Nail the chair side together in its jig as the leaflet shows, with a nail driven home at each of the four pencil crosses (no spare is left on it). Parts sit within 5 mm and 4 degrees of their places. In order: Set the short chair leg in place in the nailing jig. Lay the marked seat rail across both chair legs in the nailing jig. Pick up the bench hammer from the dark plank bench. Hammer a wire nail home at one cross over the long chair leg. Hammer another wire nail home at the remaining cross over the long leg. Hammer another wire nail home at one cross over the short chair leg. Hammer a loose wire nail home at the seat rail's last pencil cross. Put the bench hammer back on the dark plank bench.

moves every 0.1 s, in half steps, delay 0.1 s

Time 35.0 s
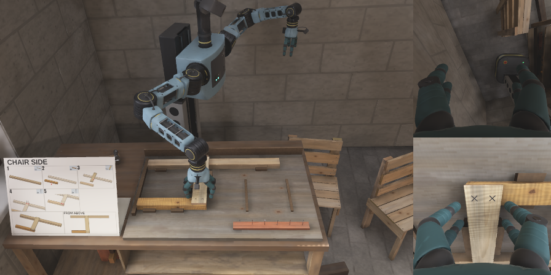C538 R473759488499600501400499506075t519455631i519546631m481546631r481455631e424690543 L605720720500600500462500408112t519566631i519434631m481434631r481566631e547688764

hold
Ri500499500
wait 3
R499498502
R499488502
R499474502
R497450500
R497426500
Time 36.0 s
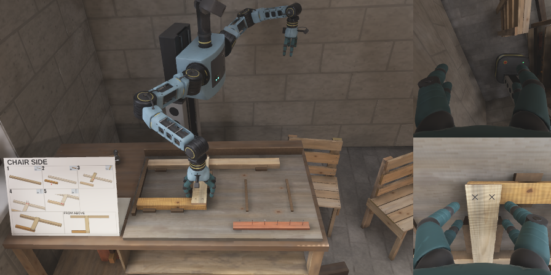C538 R473756488499600501400499506075t519455631i519546631m481546631r481455631e423689543 L605720720500600500462500408112t519566631i519434631m481434631r481566631e547688764

R499404502
R499398502
R499412502e500502500
R499438502
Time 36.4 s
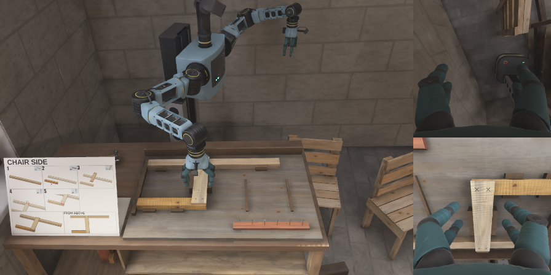C538 R473740488499600501400499506075t519455631i519546631m481546631r481455631e423688544 L605720720500600500462500408112t519566631i519434631m481434631r481566631e547688764

R499466502
hold
hold
hold
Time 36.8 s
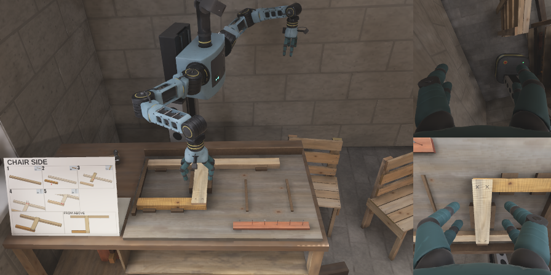C538 R473734488499600501400499506075t519455631i519546631m481546631r481455631e423688544 L605720720500600500462500408112t519566631i519434631m481434631r481566631e547688764

hold
R505500504500500497500
R519502508501498490500
R541506517504496480500e497498503
R563508528508494470500e497496503
R590506540512494458500e497494503
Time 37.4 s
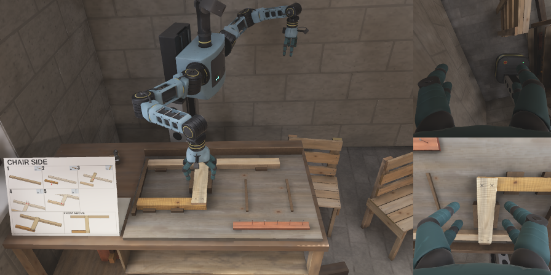C538 R477734489504600502400504505075t519455631i519546631m481546631r481455631e423688544 L605720720500600500462500408112t519566631i519434631m481434631r481566631e547688764

R612500554517498449500e497494503
R631492565522502437500e496494505
R643478575530508428500e495492506
R650458581538518422500e495490506
